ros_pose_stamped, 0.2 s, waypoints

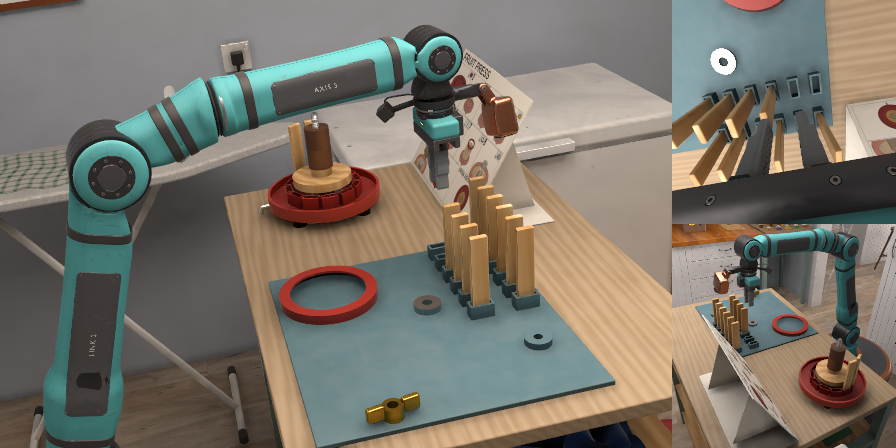R 755 150 200, 0 1 -100, -13 99 1, 26. Base. Camera 486 -1266 820, 5 90 -43, 99 -11 -11
pose: {position: {x: 0.7553, y: 0.1500, z: 0.2001}, orientation: {x: -0.064, y: 0.998, z: 0.003, w: 0.001}}
gripper: {position: 0.0262}
base: {forward: 0.0000, left: 0.0000, turn_left: 0.000}

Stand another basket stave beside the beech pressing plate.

pose: {position: {x: 0.7680, y: 0.1244, z: 0.1842}, orientation: {x: -0.053, y: 0.999, z: 0.000, w: 0.003}}
base: {forward: 0.0000, left: -0.0001, turn_left: 0.000}
